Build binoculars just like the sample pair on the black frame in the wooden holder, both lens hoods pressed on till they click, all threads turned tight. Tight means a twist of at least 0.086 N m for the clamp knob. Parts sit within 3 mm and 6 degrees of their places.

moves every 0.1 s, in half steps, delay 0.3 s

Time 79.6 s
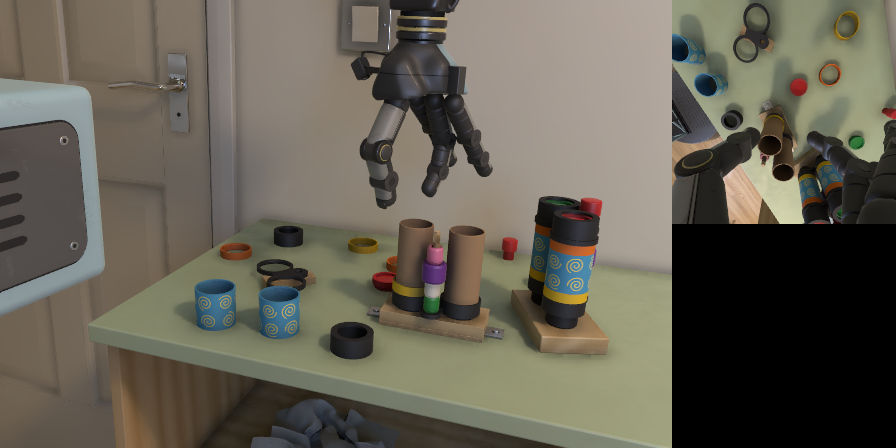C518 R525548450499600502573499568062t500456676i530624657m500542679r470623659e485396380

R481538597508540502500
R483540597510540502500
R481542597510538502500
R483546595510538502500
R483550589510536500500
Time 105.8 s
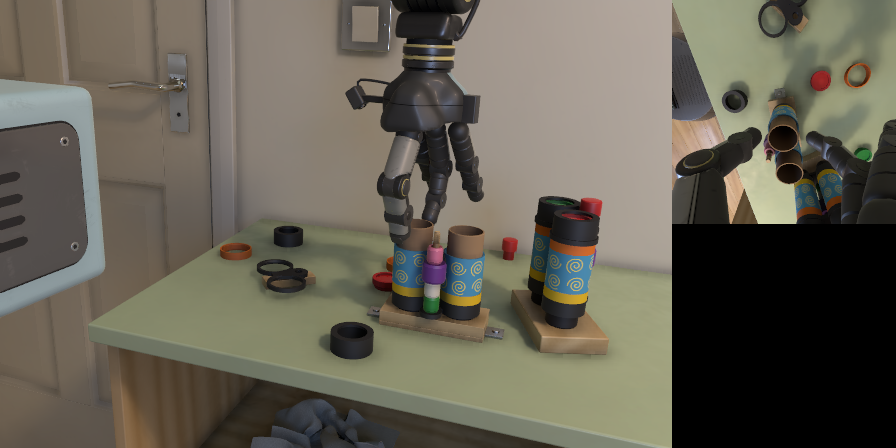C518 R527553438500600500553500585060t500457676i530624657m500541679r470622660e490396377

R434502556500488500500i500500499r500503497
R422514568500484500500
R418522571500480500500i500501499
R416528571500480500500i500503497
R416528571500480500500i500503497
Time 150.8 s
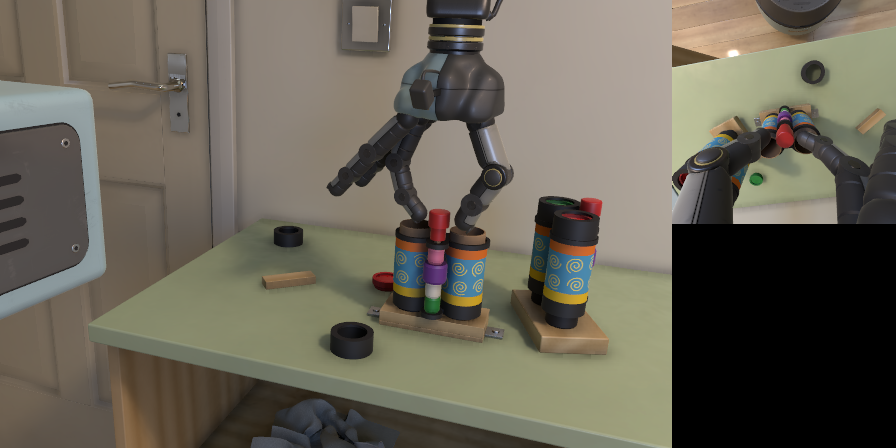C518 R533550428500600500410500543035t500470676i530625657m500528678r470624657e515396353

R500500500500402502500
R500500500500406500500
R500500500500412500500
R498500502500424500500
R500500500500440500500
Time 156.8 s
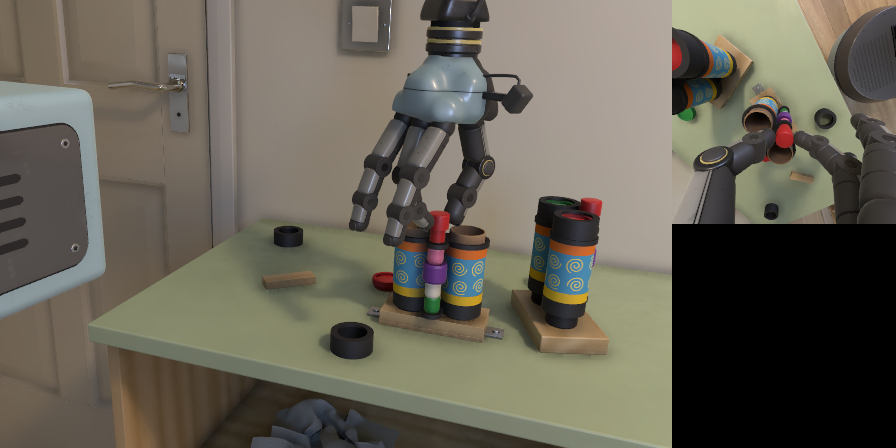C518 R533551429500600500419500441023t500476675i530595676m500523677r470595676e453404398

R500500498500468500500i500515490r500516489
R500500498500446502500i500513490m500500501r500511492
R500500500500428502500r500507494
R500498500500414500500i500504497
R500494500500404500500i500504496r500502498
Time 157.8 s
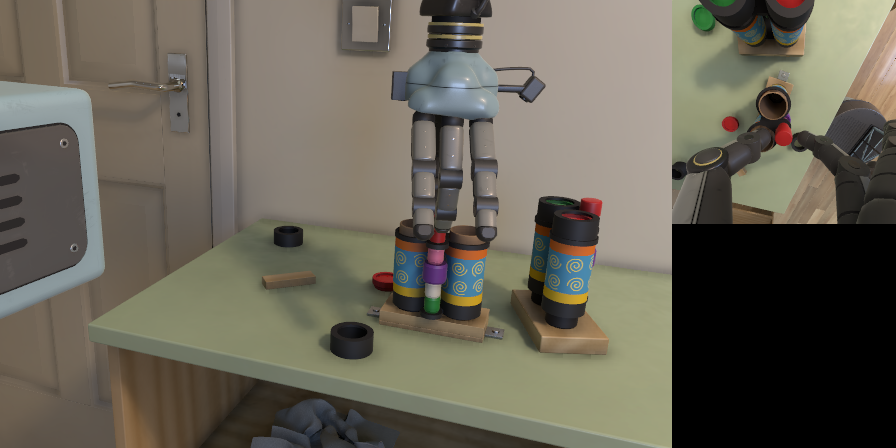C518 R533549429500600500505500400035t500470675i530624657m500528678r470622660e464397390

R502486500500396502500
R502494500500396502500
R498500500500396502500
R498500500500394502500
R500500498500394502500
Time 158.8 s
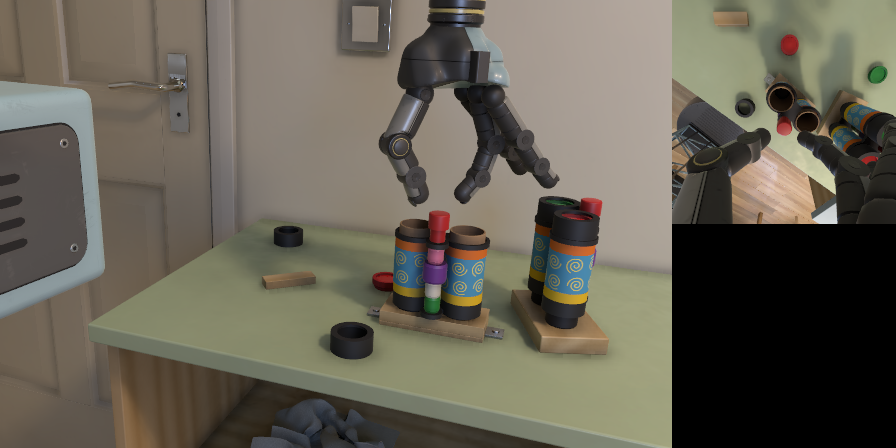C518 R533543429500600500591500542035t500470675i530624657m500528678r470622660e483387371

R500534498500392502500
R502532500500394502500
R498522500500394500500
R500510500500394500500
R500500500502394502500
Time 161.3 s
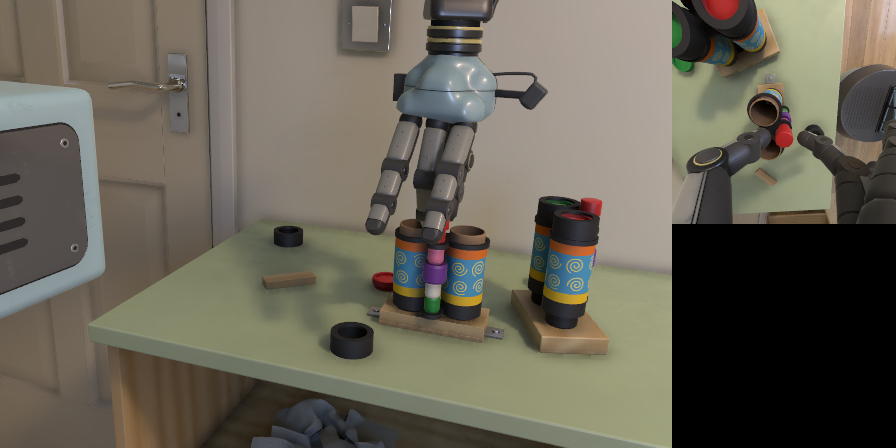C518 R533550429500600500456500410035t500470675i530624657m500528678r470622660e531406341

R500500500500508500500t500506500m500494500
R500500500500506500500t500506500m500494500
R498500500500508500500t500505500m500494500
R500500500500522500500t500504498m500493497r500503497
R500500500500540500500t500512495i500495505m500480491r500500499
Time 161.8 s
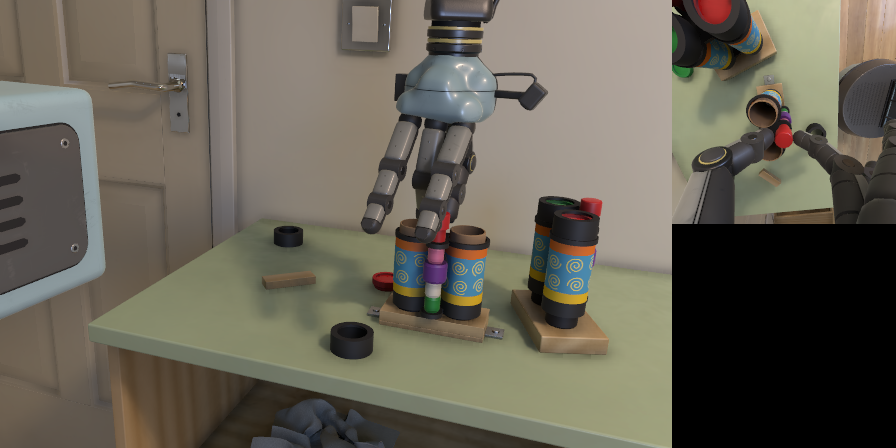C518 R533550429500600500451500413023t500475676i530624657m500521679r470621660e530405342

R500500500500560500500t500520491i500493506m500469484r500497503
R500498500500576500500t500522490i500493506m500466483r500494505e475482519
R500498500500588500500i500492506r500494505
R500500498500594500500t500522491i500492506r500493505
R500500500500600498500i500492506r500495504
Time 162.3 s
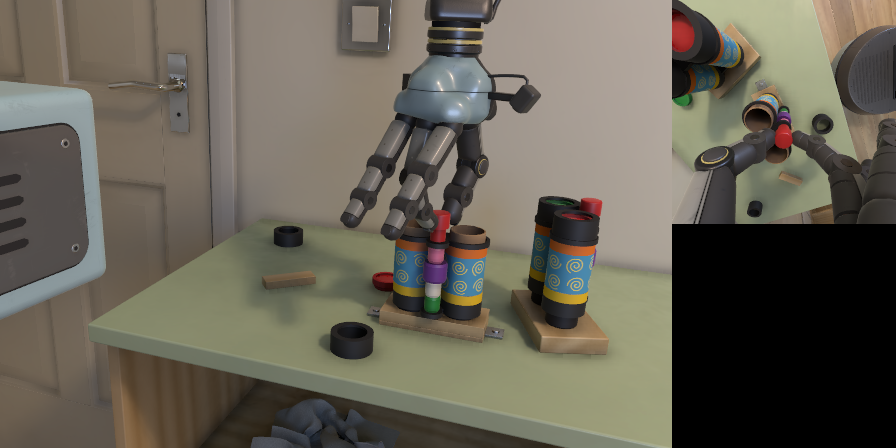C518 R533550429500600500424500435018t500478675i530619662m500519678r470617664e527403344

R500500500498602498500i500492505r500496503
R500498500500602500500i500492505
R500498498500602500500
R500498498500604498500i500494503
R498500500498606498500
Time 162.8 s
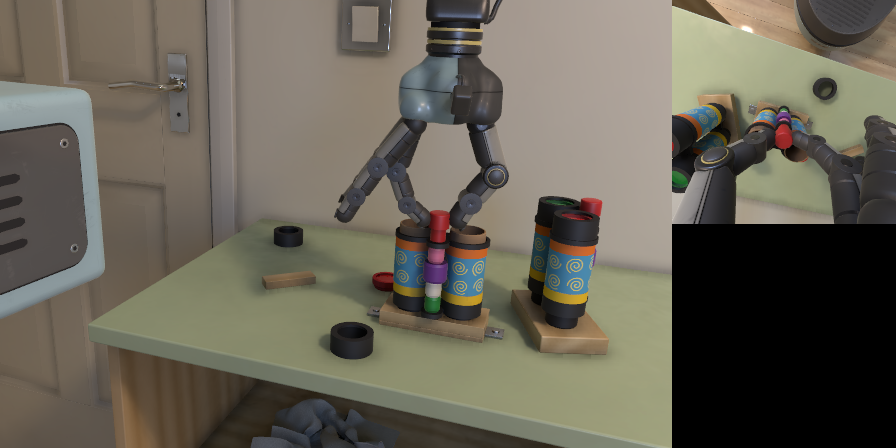C518 R533551429500600500402500518017t500478675i530607670m500519678r470609670e517397352

R500500500498608500500i500496502
R502500500500608500500i500496502
R500498500500608498500
R498500500498608498500
R498500500498608500500i500497501
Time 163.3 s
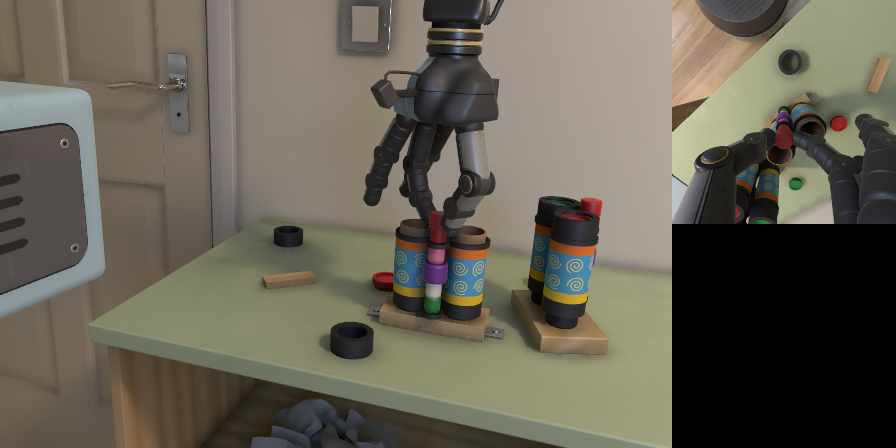C518 R533551429499600500460500592017t500478675i530600674m500519678r470608670e506393360

R500500498500608500500
R500500498500608498500
R500500500500608498500
R500500500498608498500
R500498500498608500500
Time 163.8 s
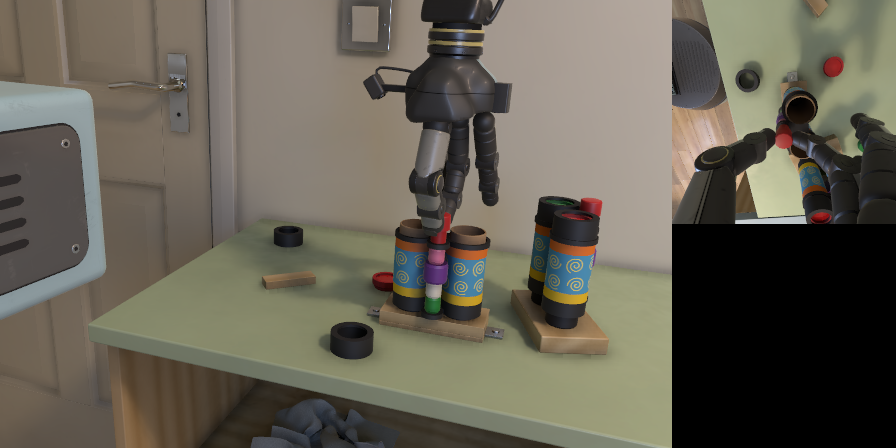C518 R533551429499600500555500584017t500478675i530595676m500519678r470608670e494391369

R498500500500608500500e463504529
R498500500500608498500
R500500498500608498500
R500500500500608500500
R500500500500602500500
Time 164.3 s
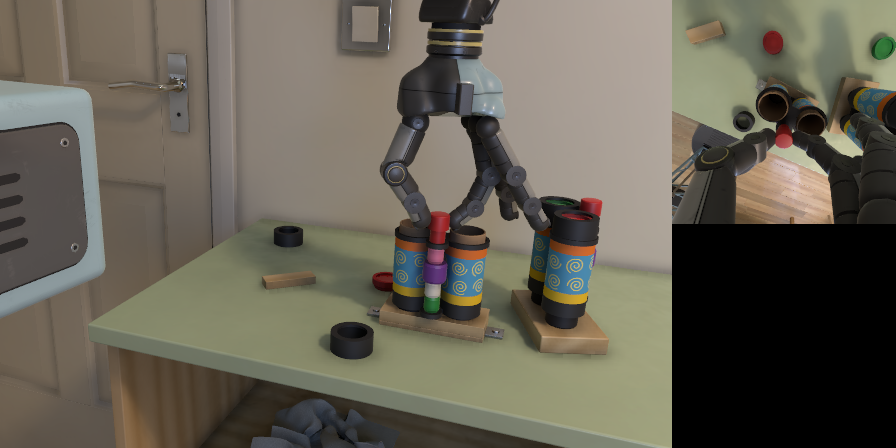C518 R533551429500600500600500499017t500478675i530595676m500519678r470608670e483392377

R500500500498592498500t500520492m500468485
R500500500498574498500t500510497m500484494
R500500500500558500500t500499500m500499500
R502498500500536500500m500501500
hold
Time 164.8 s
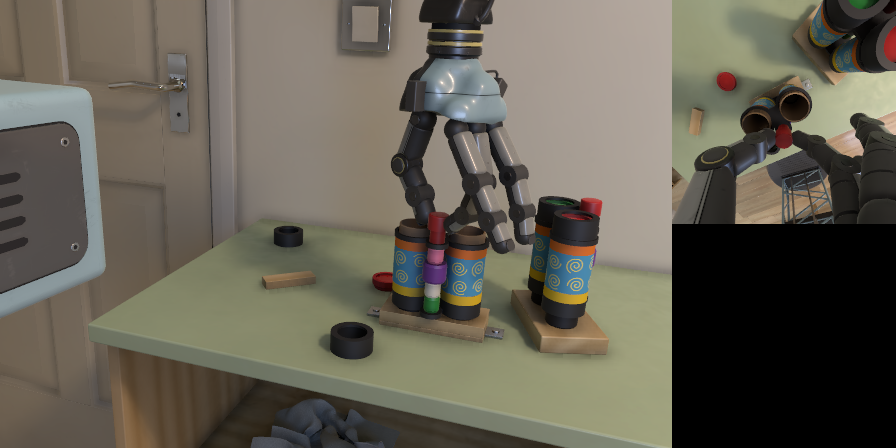C518 R533551429500600500560500420018t500478675i530595676m500519678r470608670e472395385

R498500500500502500500t500500499
Rt500499499m500501499
Rt500495500i500504498m500505500r500502499
Rt500492500i500516491m500508499r500508494
Rt500494500i500520489m500506500r500511492
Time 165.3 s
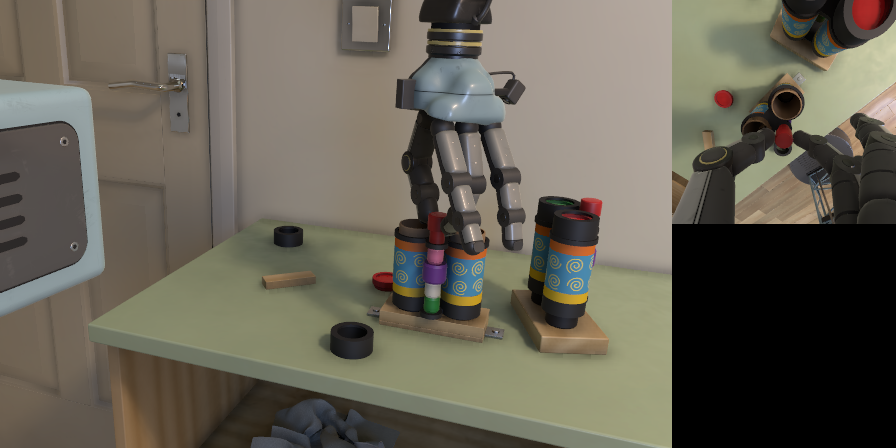C518 R533551429500600500541500409022t500476675i530595676m500522678r470608670e468396388

R500494500500496500500t500498500i500519488m500503500r500508494
R500470500500482500500i500514490
R500450500500464500500i500506495r500505496
R500460498500444500500i500508493
R502484500500430500500i500505496r500505496
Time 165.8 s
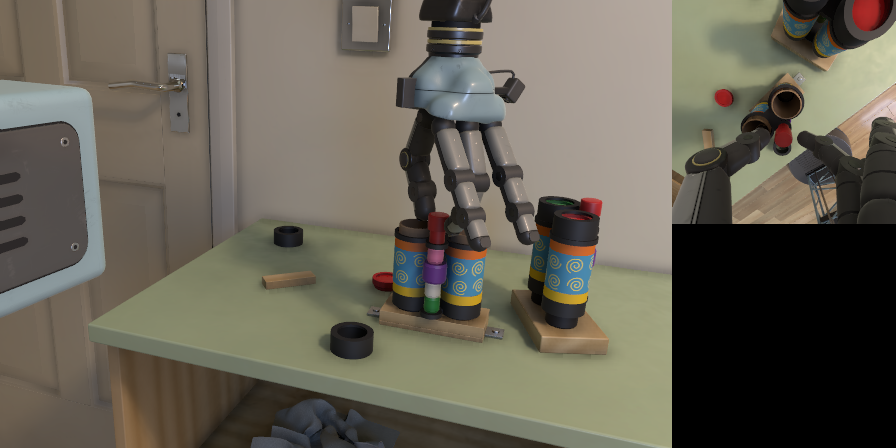C518 R533549429500600500546500411035t500469675i530617663m500528678r470615665e468394386

R502500502500416500500i500504496r500505495
R500498500500406500500r500505495
R498498498500402502500
R500498500500404502500r500503497
R502500500500412502500
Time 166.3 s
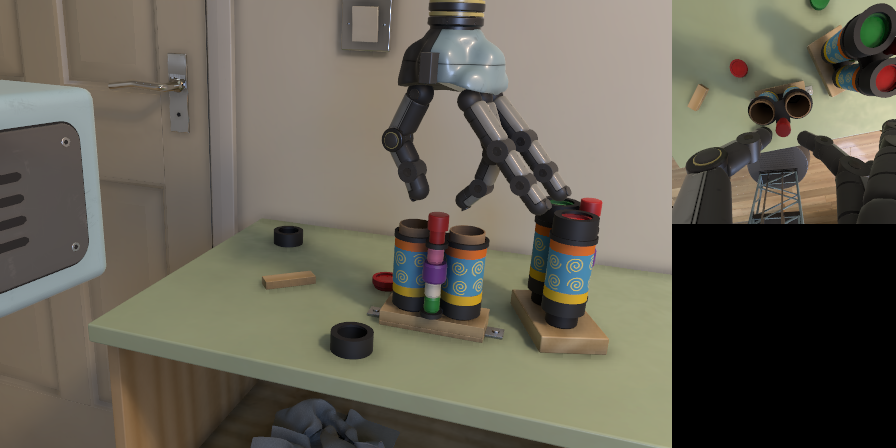C518 R533544429500600500587500451035t500470675i530624658m500528678r470620661e472390380

R500504500500424500500r500503497
R500530500500440500500r500503497
R498550500500456502500r500503497
R500540500500478502500r500503497
hold
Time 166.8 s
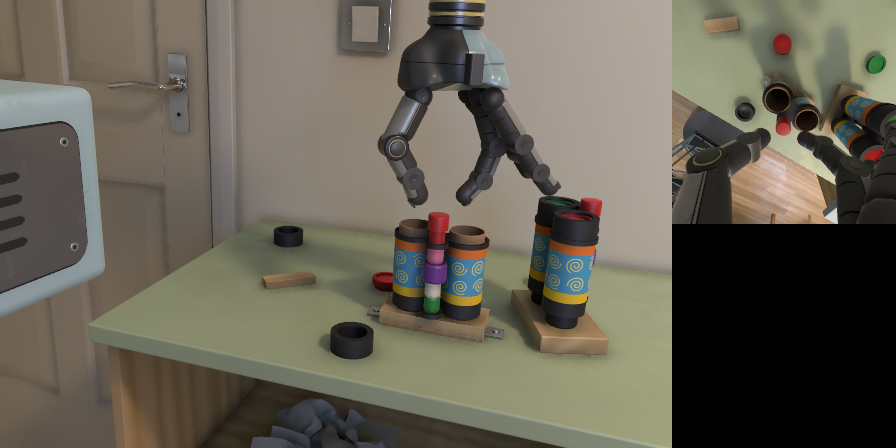C518 R533544429501600500596499529035t500470675i530625657m500528678r470618663e481388373

R498498500r500505496
Rr500506495
R500502500500500500500m500499500r500509492
Rt500504500m500496500
R498500500
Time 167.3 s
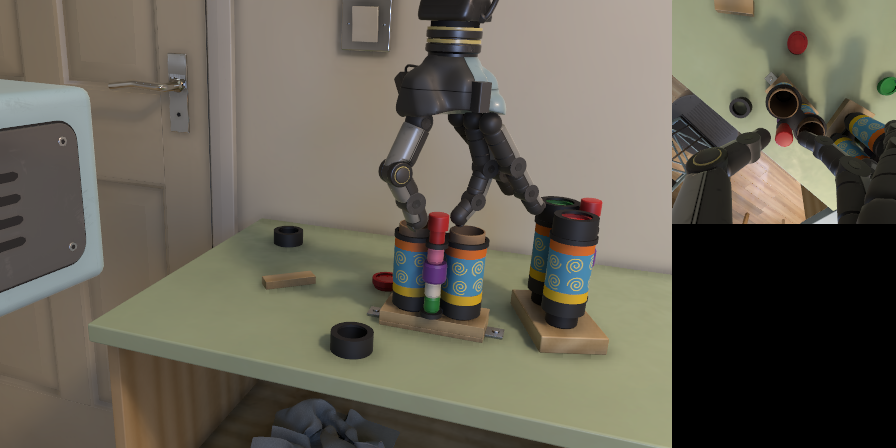C518 R533550429500600500591500542035t500470675i530625657m500528678r470617664e486391375

R498500500t500504501m500496501
R498502500t500503501m500496501
R500502500t500504500m500495500
R500502500t500505500m500494500
R500502500t500505500m500494500
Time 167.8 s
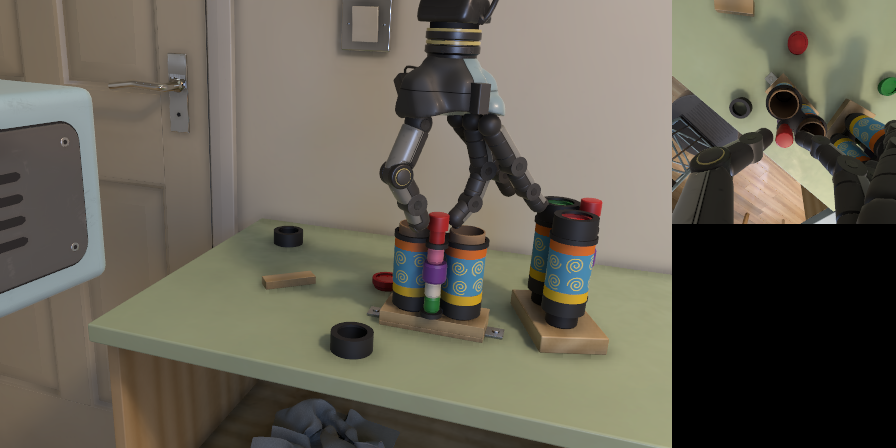C518 R533551429500600500591500542027t500474676i530625657m500524678r470621661e486391375

Rt500507497i500499501m500487495r500503497
Rt500521490i500494505m500466482r500500499
Rt500534482i500493506m500449467r500497503
R500500500500502500500t500537480i500492506m500447463r500494504
R500500498500512500500i500492506m500446463r500494504
R500500498500524500500i500492506r500493505
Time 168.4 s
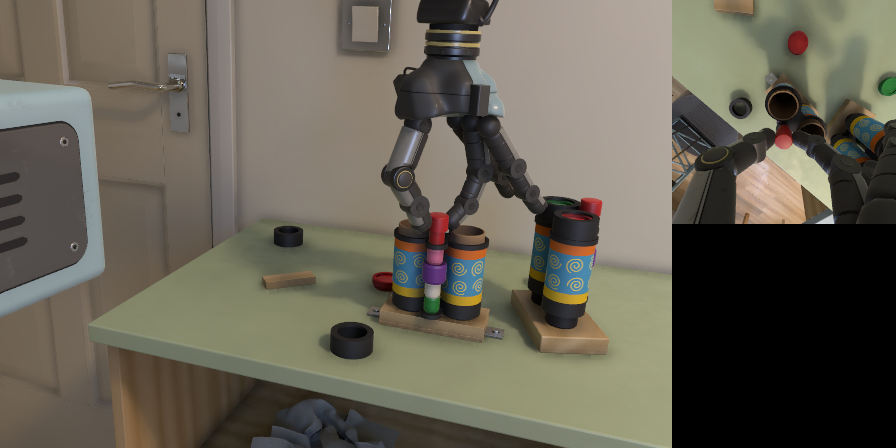C518 R533551429500600500591500542018t500478675i530623658m500519678r470619662e486392375

R500500500500536500500i500492505r500492505
R500500500500546500500i500492505r500492505
R500502500500556500500i500492505r500493504
R500500498500564500500i500492505r500494504
R500500500500566500500i500492504r500495503
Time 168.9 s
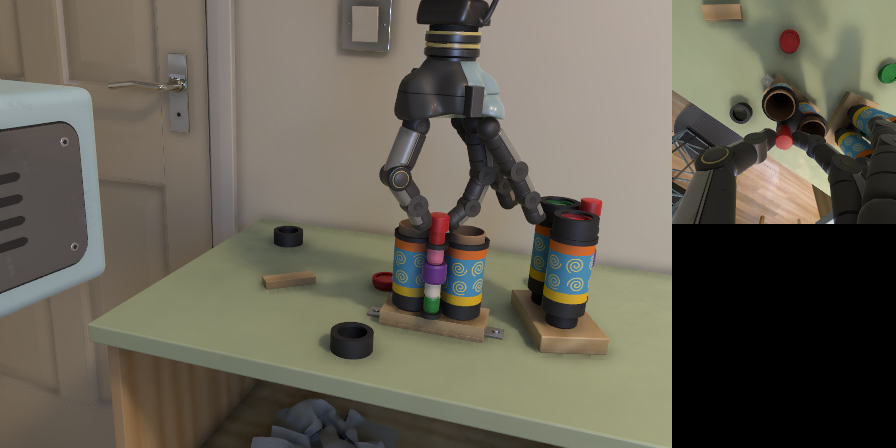C518 R533551429500600500596500527017t500479675i530611667m500519678r470609669e484392376

R500500500500566500500i500492504
R500500500498566500500i500494503r500499500
R498500500498562500500
R500500500500554498500i500498501r500499500
R500500500500544498500r500497501
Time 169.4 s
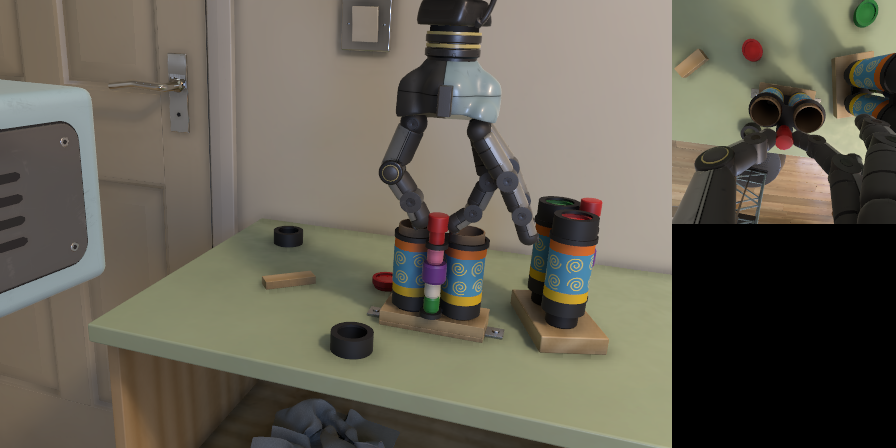C518 R533552429500600501596500471016t500479675i530599674m500519678r470600675e478393381

R500500500500536500500
R500500500500530500500r500497501
R500500498500524500500
R500500498500522500500
R500500500500522500500
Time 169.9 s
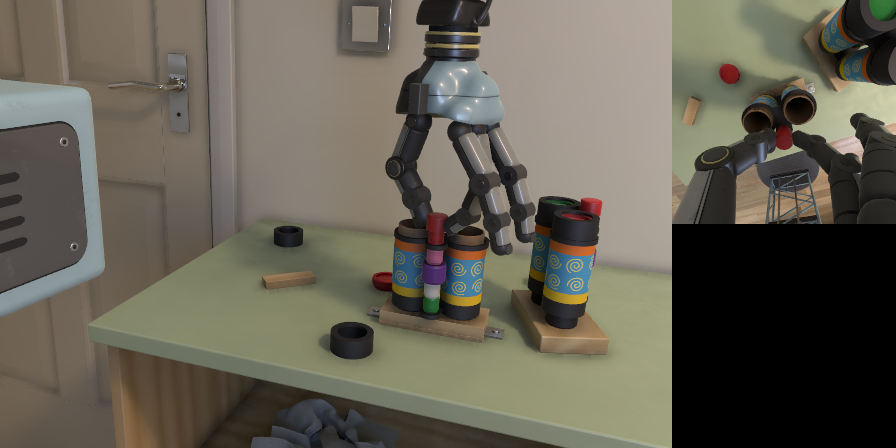C518 R533552429500600500573500431016t500479675i530595676m500519678r470597675e472395386

R500500500500522500500
R500500500500522500500
R500500500500522500500
R500500500500522500500
R500500500500522500500
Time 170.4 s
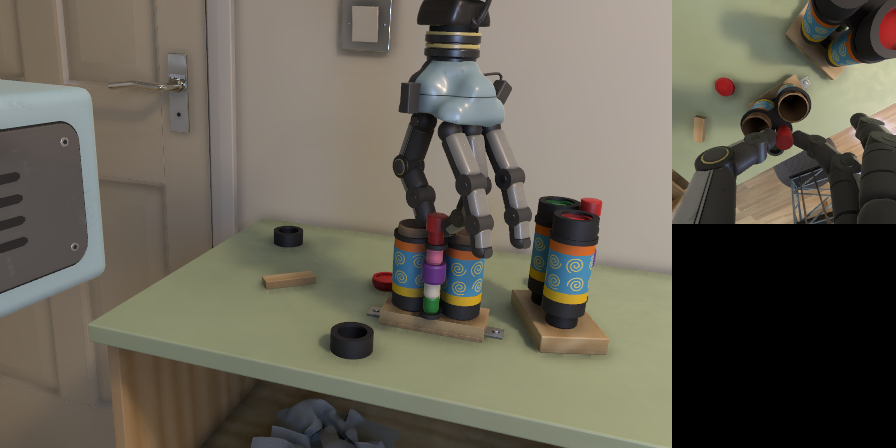C518 R533552429500600500557500418016t500479674i530595676m500519678r470595676e469396387

R498500500500522500500
R498500500500522500500
R498500500500522500500
R498500500500520500500
R498500500500516500500
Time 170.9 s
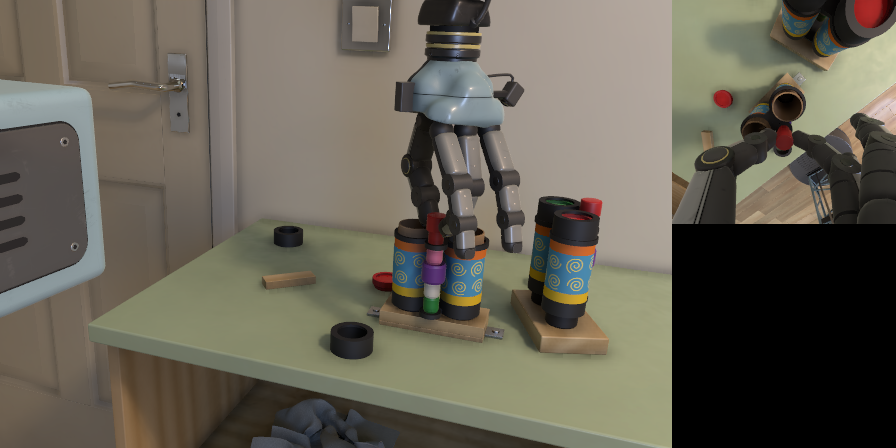C518 R533552429500600500540500408016t500479674i530595676m500519678r470595676e467397389

R500500500500512500500
R500500500500510500500
R500500500500508500500
R500500500500508500500
R500500500500510500500
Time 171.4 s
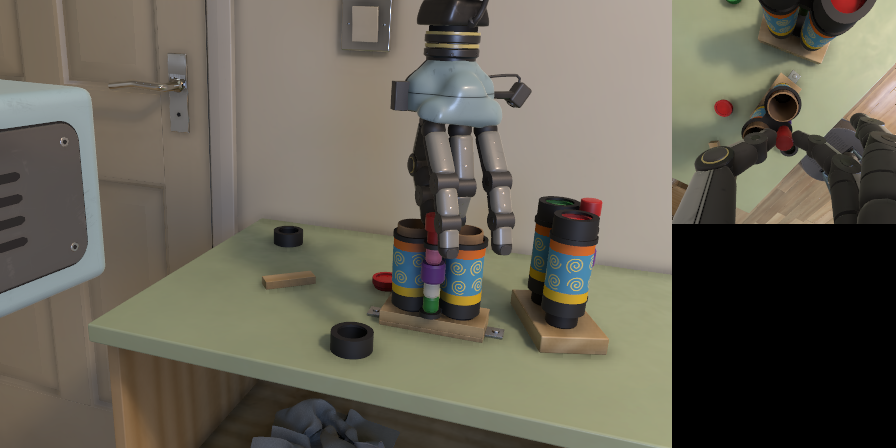C518 R533552429500600500526500403016t500479674i530595676m500519678r470595676e465398391

R500500500502514500500
R500500500502518500500
R500500500500522500500
R498500500500524500500
R500500500500522500500
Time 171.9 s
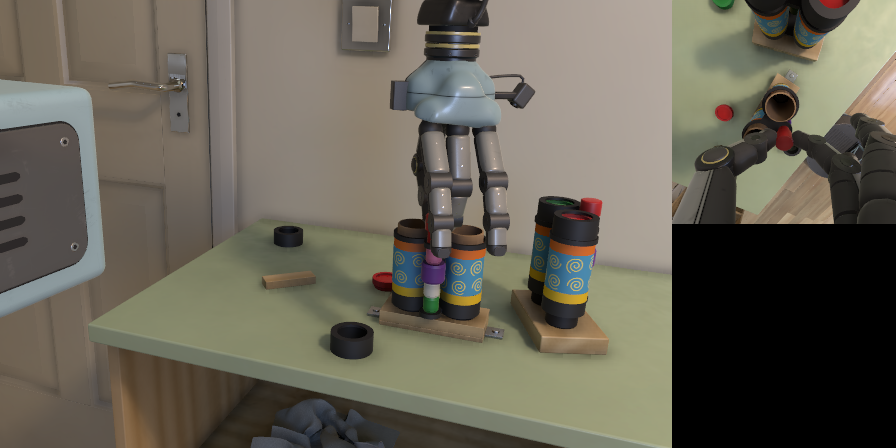C518 R533552429500600500517500402016t500479674i530595676m500519678r470595676e464398391

R500500500500522500500
R500500500500522500500
R498500500500518500500
R498500500500512500500
hold
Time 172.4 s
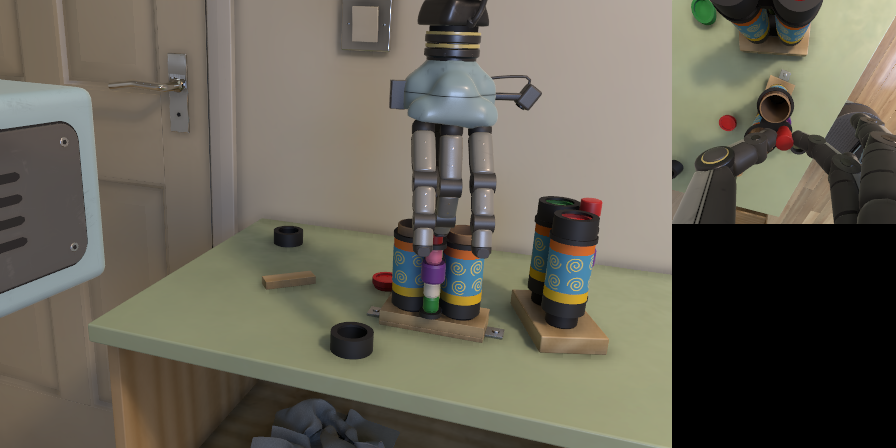C518 R533552429500600500498500400016t500479674i530595676m500519678r470595676e462399393

hold
R500500500
hold
R500500500t500522490m500464481
Rt500504499m500493498
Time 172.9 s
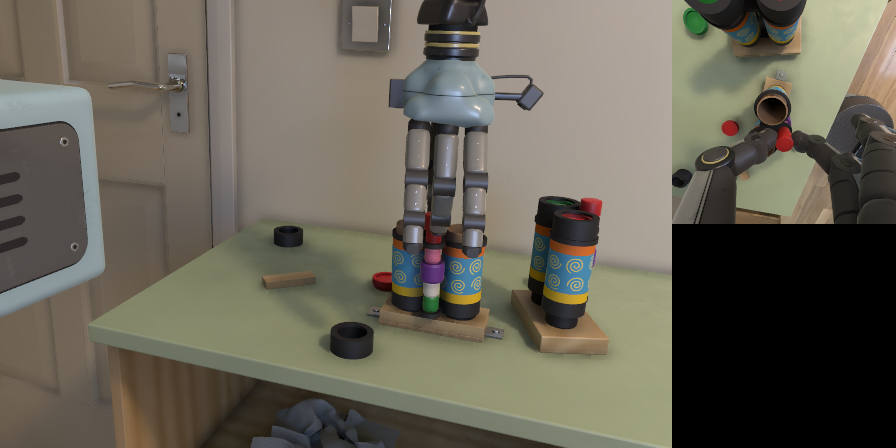C518 R533552429500600499490500401016t500480674i530595676m500519678r470595676e460400394

R500498500t500499500m500500501
Rm500500499
Rt500499499m500500499
hold
Rt500497500m500503500
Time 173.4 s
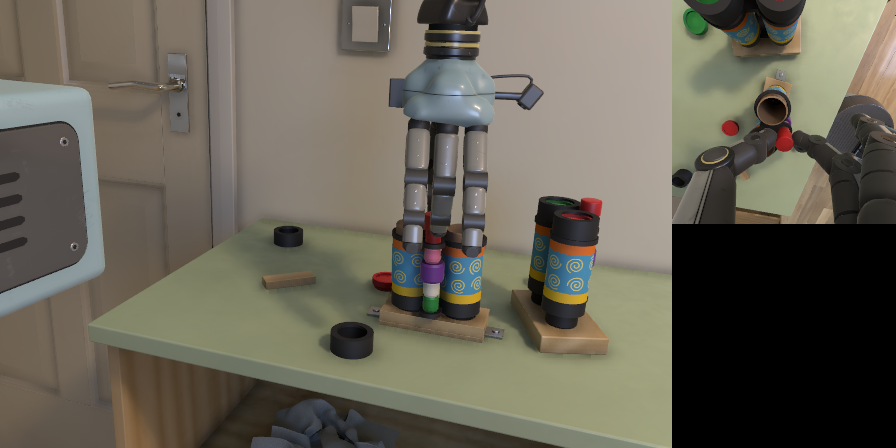C518 R533551429500600500489500401019t500478675i530595676m500521678r470595676e460400394

Rt500491501i500513493m500508500r500513493
Rt500490501i500517491m500509500r500520489
Rt500494501i500517490m500505500r500520488
R500494500t500498501i500516489m500501500r500515489
R500482500i500513490r500510492
R500466500500498500500t500496500m500503500r500507494
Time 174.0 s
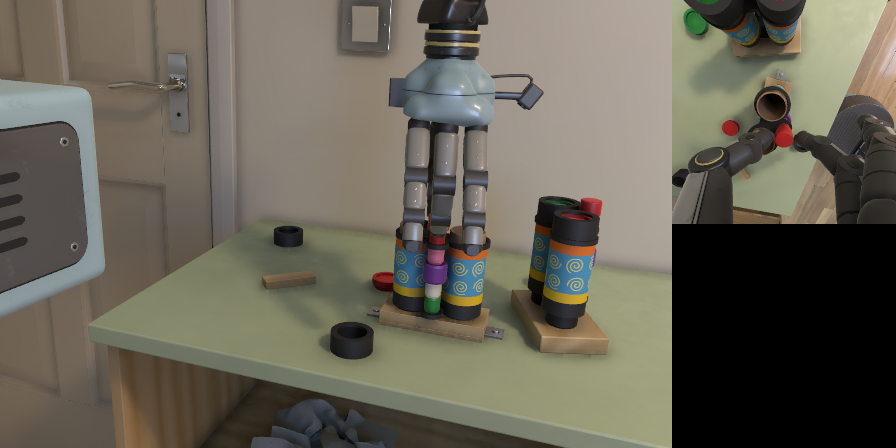C518 R533551429500600500489500401034t500471675i530605671m500528678r470606670e460400394

R498452504500496500500t500493500i500505496m500507500r500504496
R496450516500488500500t500491500m500508500
R489466534500474500500t500494500i500501499m500506500r500502499
R486484552500458500500
R480504567500444500500
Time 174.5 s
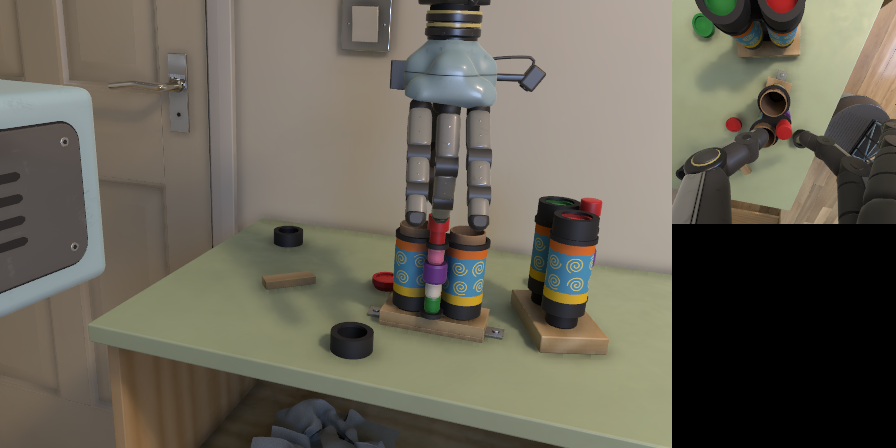C518 R533545429500600500491500400043t500466676i530624658m500532678r470623658e458396391

R480514573500436500500i500503498
R480522573502434502500
R480528571502434502500i500502498
R480534567502434500500i500501499
R480540565502432500500
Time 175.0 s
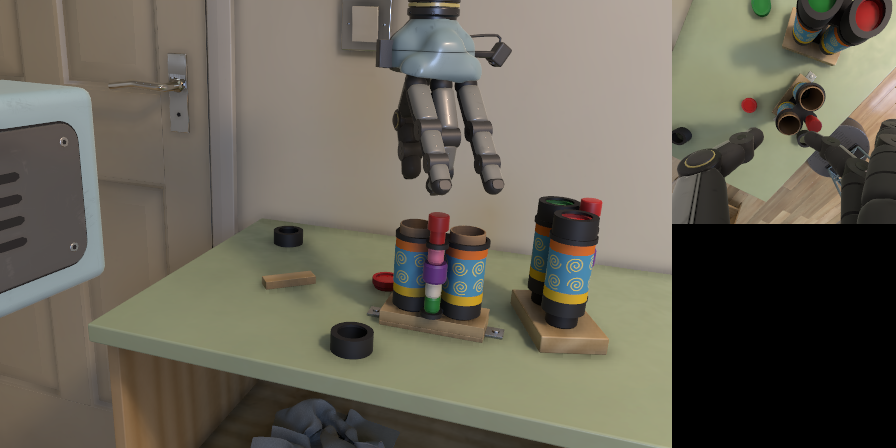C518 R528542443501600500531500405054t500460676i530623659m500538678r470625657e458397392

R482550557502434500500
R489562544502440500500
R493580526502452500500
R496590512502468500500
R498588504
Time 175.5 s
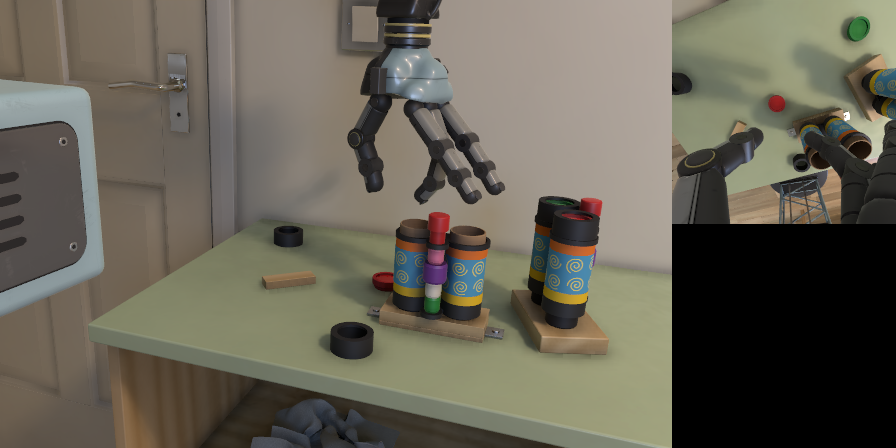C518 R523551460500600500580500440054t500460676i530625657m500538678r470625657e464405397

R500574500502498500500
R500552498
R500532498
hold
R500504500500500500500
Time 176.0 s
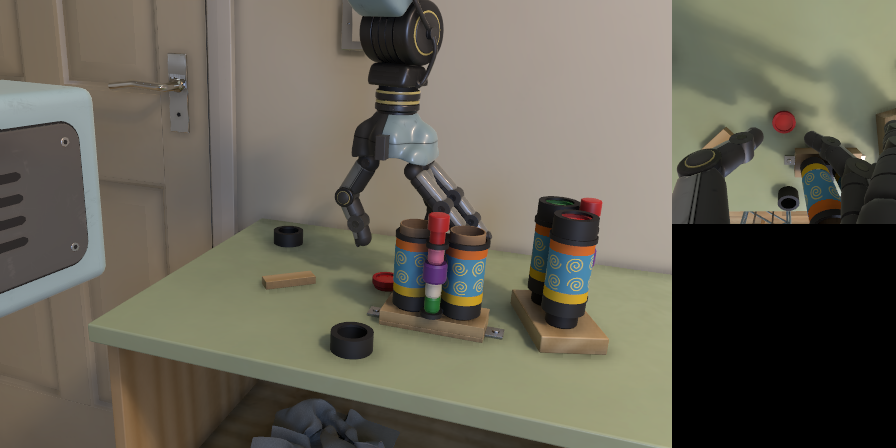C518 R522572465500600501593500463054t500460676i530625657m500538678r470625657e471419404

hold
R500500498
hold
hold
R500508500
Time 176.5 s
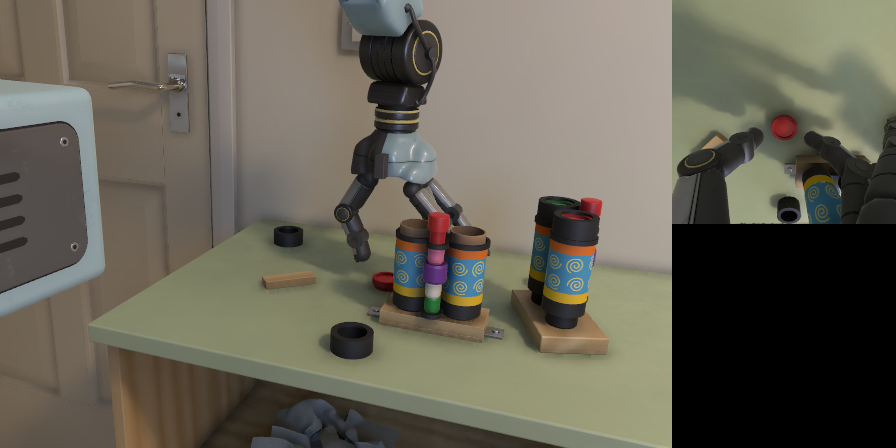C518 R522577464500600501593500463054t500460676i530625657m500538678r470625657e472421406

R500522500
R500530500
R500530500t500501500m500499500
R500524500t500504500m500496500
R500516500t500505500m500495500
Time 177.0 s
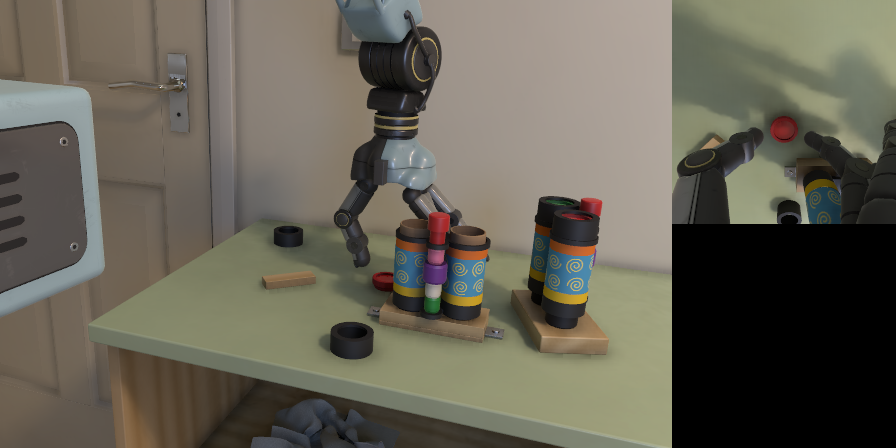C518 R522580464500600501593500463054t500460676i530625657m500538678r470625657e473423406

R500506500t500505500m500495500
Rt500505500m500495500
Rt500505500m500495500
Rt500505500m500495500
Rt500501500m500499500
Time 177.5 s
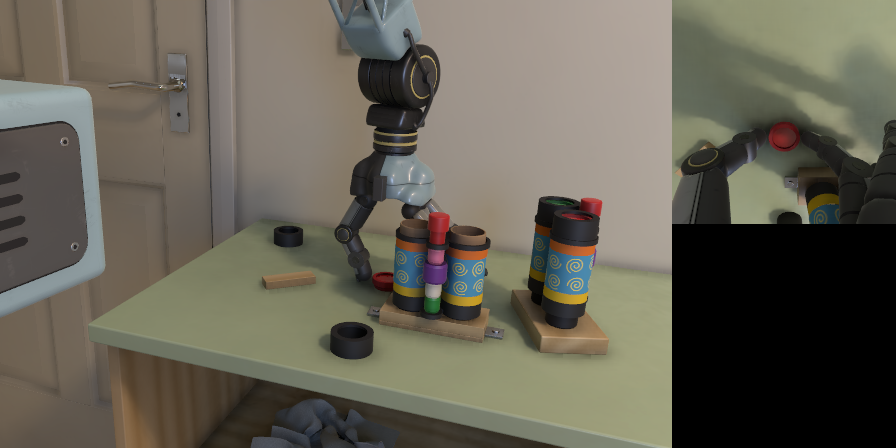C518 R522584464500600501593500462045t500465676i530625657m500533678r470625657e474426408

Rt500503499i500498502m500495498r500498502
Rt500505498i500493506m500490497r500494505
R500488500i500493506r500492506
R500472500500498500500t500506498i500492506r500492506
R500450500500492500500t500506499i500492506r500492506
R500434498500482500500i500492506r500492505
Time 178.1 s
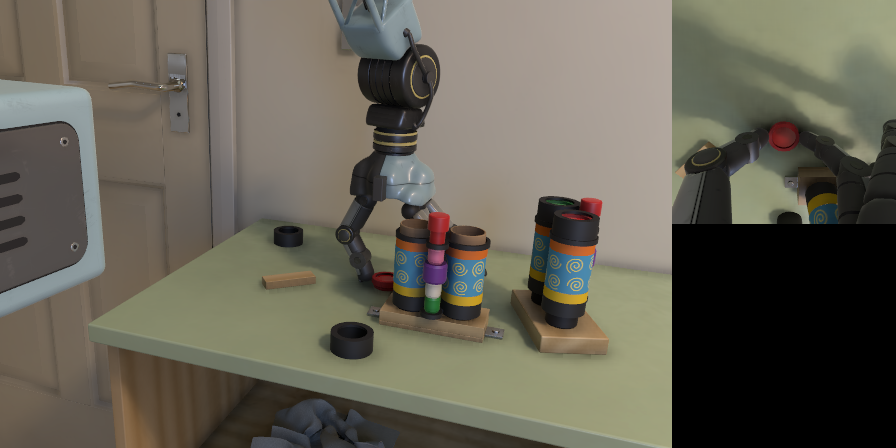C518 R522584464500600501593500462039t500467676i530623659m500530678r470623659e474426408

R502416494500468500500i500492505r500492505
R502402490500456500500i500492505r500492505
R505398482500450500500i500492505r500492505
R507402470498448500500i500492505r500492505
R511420456498450502500i500492504r500491504
